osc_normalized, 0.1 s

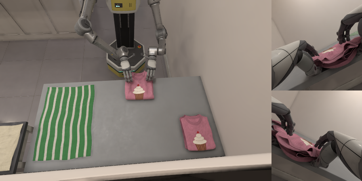R 786 21 836, 65 18 -74, 75 -2 66, 52, tips 13 14 134, 25 82 135, 6 84 135, -11 81 131. L 784 158 834, 65 -21 -73, -74 2 -67, 36, tips 15 -26 134, 24 -78 135, 6 -79 135, -11 -75 132. Base. Camera 1388 -8 1844, -44 6 -89, 7 100 3

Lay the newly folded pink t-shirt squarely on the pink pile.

[-0.008, -0.001, -0.010, 0.000, 0.000, 0.000, 0.35, 0.002, 0.009, -0.004, 0.000, 0.000, 0.000, 0.000, 0.000, 0.000, 0.000, 0.000, 0.000, -0.007, 0.000, -0.009, 0.003, -0.002, 0.000, 0.51, 0.003, -0.011, 0.001, 0.000, 0.012, 0.003, 0.000, 0.012, 0.003, 0.000, 0.010, 0.000, 0.000, 0.000, 0.000]
